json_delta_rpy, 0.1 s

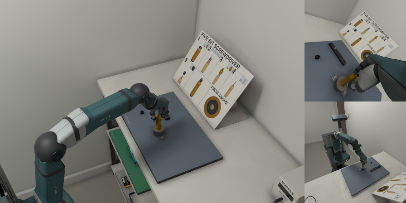R 586 60 114, 0 0 -100, 100 9 0, 13, tips 17 28 125, 15 67 126, 6 45 70. Camera 4 -702 1068, 43 60 -67, 82 -57 1

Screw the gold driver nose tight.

{"arm": {"thumb": {"thumb_x": -6.3, "thumb_y": 2.1, "thumb_z": 0.0}, "index": {"index_x": 5.3, "index_y": -1.7, "index_z": 0.0}}}
